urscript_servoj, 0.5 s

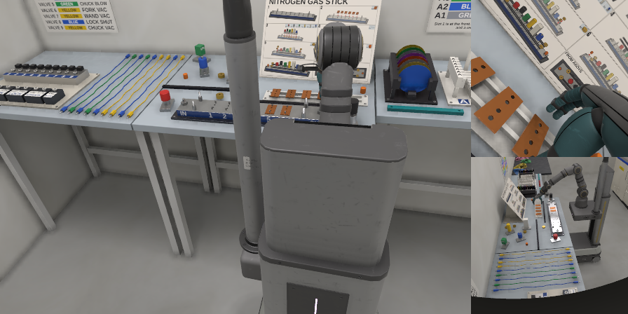R joints -3 12 5 108 -14 23 19, 541 60 888, 3 0 -100, 100 0 3, 66, tips 13 0 104, 18 79 105, 3 79 106. Torso joints 428. Base. Camera -615 -11 1509, 74 27 -62, 27 -96 -9
servoj([-0.0517, 0.2065, 0.0822, 1.8834, -0.2522, 0.3942, 0.3267])
rq_move(45)
set_thumb([0.013, 0.000, 0.104])
set_index([0.018, 0.079, 0.105])
set_middle([0.003, 0.079, 0.106])
set_torso([0.428])
set_base([0.000, 0.000, 0.0000])

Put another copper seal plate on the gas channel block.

servoj([-0.0665, 0.2377, 0.0649, 1.9095, -0.2814, 0.3376, 0.3566])
rq_move(43)
set_base([0.000, 0.000, 0.0002])
